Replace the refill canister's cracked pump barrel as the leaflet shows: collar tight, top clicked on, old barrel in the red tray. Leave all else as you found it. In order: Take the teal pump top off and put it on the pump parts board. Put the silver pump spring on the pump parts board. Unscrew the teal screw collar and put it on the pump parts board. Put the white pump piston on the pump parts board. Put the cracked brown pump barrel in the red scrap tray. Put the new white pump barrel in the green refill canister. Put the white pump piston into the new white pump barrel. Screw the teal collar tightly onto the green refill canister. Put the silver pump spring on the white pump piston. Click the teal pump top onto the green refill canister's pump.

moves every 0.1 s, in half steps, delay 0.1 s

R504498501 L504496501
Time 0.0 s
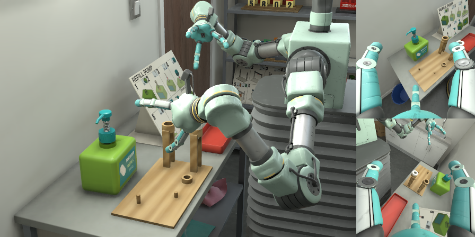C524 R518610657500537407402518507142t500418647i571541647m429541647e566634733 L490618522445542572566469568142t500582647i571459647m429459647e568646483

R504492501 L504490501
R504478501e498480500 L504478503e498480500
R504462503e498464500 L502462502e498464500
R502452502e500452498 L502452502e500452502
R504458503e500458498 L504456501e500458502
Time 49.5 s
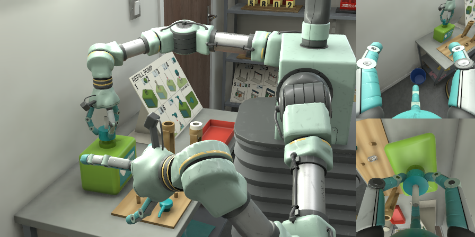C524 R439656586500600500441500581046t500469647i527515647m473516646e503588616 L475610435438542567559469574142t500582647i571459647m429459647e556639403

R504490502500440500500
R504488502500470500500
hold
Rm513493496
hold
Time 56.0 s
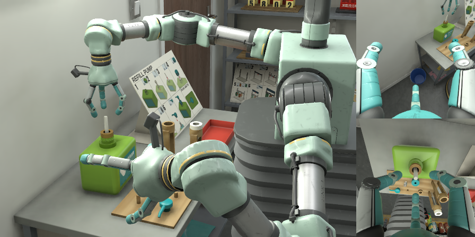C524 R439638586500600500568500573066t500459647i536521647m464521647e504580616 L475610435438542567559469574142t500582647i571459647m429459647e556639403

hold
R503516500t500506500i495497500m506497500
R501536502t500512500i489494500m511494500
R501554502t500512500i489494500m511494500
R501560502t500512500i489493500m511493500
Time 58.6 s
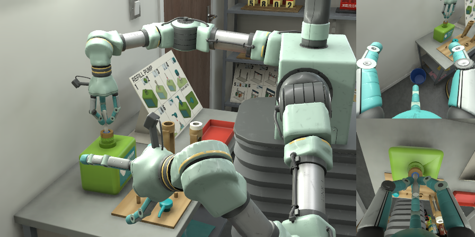C524 R439645586500600500568500573007t500488646i510506646m491505647e503585616 L475610435439542567559469574142t500582647i571459647m429459647e556639403

R539452498500494507500e519478541
R559486498501492514500e530500575
R572510498500490523500e536520593
R583528497500488530500e545530602
R590538497499486536500e548542599
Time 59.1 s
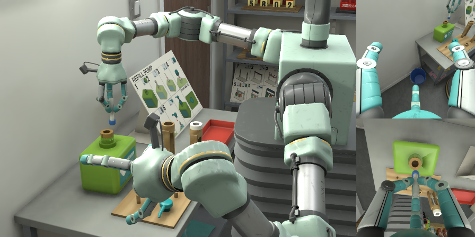C524 R447637585492600501565504576007t500488646i511506646m491505646e508580627 L475610435439542567559469574142t500582647i571459647m429459647e556639403

R601546494501484534500
R611554491501480524500
R620562489503478510500
R624568491504478499500
R624568491504478489500
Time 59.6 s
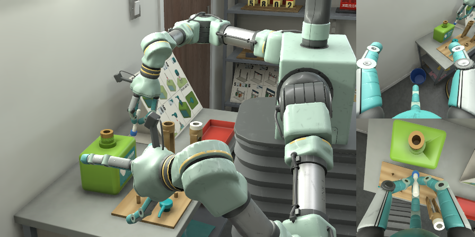C524 R467647583471596499553516583007t500488646i511506646m491505646e518588645 L475610435439542567559469574142t500582647i571459647m429459647e556639403

R620566492505480476500
R615564493505480464500
R610562492504480459500t500508496i489494494m511493494
R600560492505482464500t500509496
R576560495502486476500i489493493m512493492
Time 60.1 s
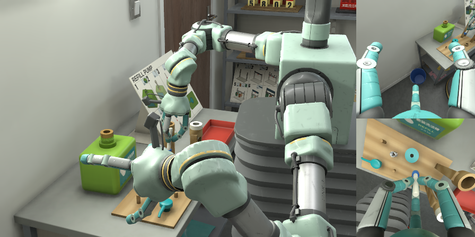C524 R493662581488599499541505591007t500488646i511506646m491505646e520595648 L475610435439542567559469574142t500582647i571459647m429459647e556639403

R549560498502490486500
R526556501
R511546502m511493493
R504528502
R501512502
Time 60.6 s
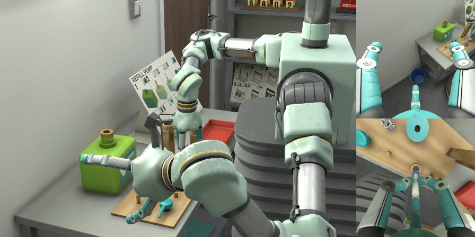C524 R503674580500600500535500594007t500488646i511506646m492505646e520603647 L475610435439542567559469574142t500582647i571459647m429459647e556639403

hold
hold
hold
R502516503497500502500
R504534505495500506500
R505544506
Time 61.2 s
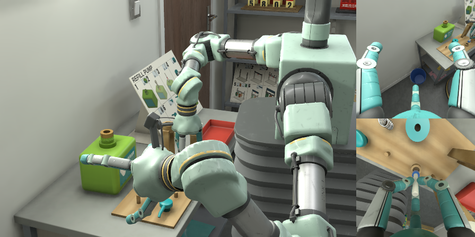C524 R503677580499600500534500594007t500488646i511506646m492505646e520605647 L475610435438542567559469574142t500582647i571459647m429459647e556639403

R504538505
R502530503
R503526500
R503518500
hold
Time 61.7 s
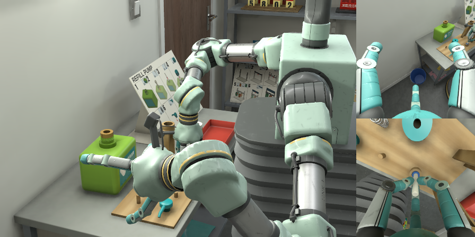C524 R503685581497600498535503594007t500488646i511506646m491505646e522611648 L475610435438542567559469574142t500582647i571459647m429459647e556639403

hold
Rt500510494i488493493
Rt500511494m512493493
Rt500508496i491495495m509495495
R503498500t500503499i497498498m503498498
Rt500499500i501500500m499500500
R503496500t500498500i502501500m498501500
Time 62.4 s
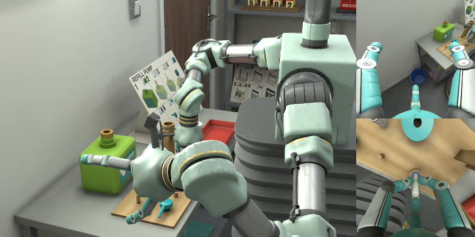C524 R503686581497600498535503594008t500488646i511506646m491505646e522612648 L475610435439542567559469574142t500582647i571459647m429459647e556639403

R501494502t500496500i503501500m497501500
R501492502t500496500i503502500m496502500
R501486502t500488500i510506500m488507500
R503472500t500481500i517510500m482511500
R503454500t500483500i515509500m483510500
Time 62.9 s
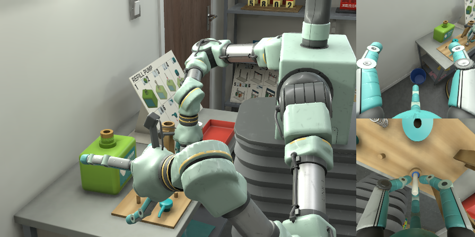C524 R503685581497600498535503594025t500478646i518510646m483509646e522611648 L475610435439542567559469574142t500582647i571459647m429459647e556639403

R501428502
R500410503498502501500
R487406502498518504500
R471416505498540507500m499501500
R444434505494564515500
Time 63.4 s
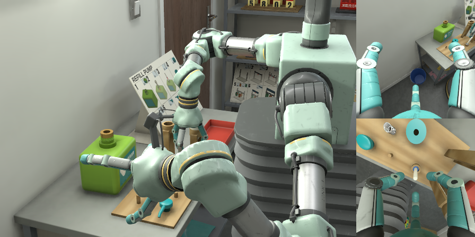C524 R502669581495600498539504592055t500464646i531517646m469518646e522602650 L475610435438542567559469574142t500582647i571459647m429459647e556639403

R420448508488580524500
R402458509484590532500
R393460511480596533500
R387458510477598525500
R384458510474600515500
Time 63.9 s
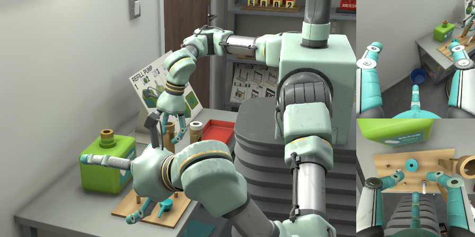C524 R483659582475597497583523552055t500464646i531517646m469518646e522600650 L475610435439542567559469574142t500582647i571459647m429459647e556639403

R380456511474602505500
R380456511474602495500
R387460510478594481500
R398462507484586469500
R412466507488574464500
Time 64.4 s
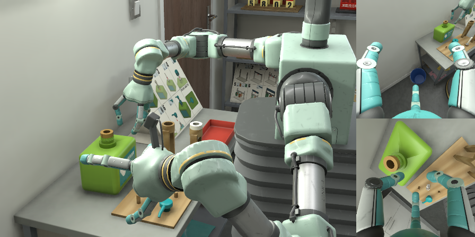C524 R457650585476597499595523478055t500464646i531517646m469518646e516601642 L475610435438542567559469574142t500582647i571459647m429459647e556639403

R419468506493568465500
R430480508495562471500
R439492506497558480500
R456510505500544490500
R476528505500526497500
